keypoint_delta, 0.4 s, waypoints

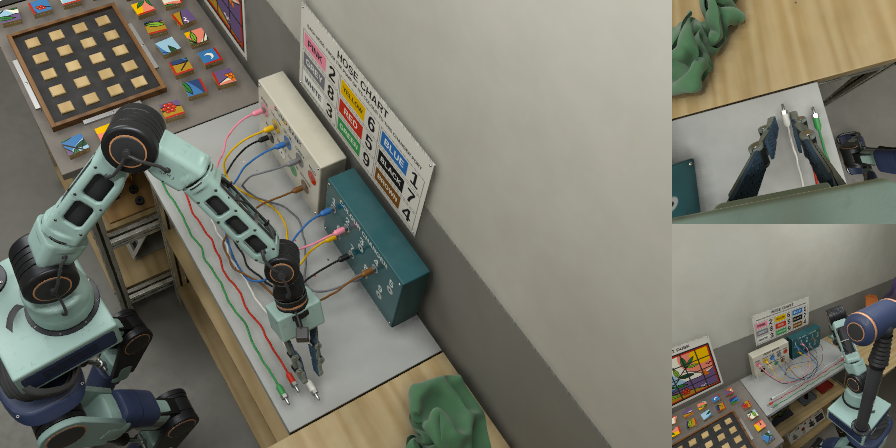R 34 1468 626, 21 91 -36, -86 0 -51, 24. Base. Camera 1543, 5 83 56, 100 -6 0

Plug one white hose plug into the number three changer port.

R504551496499501499498501499 B500500500
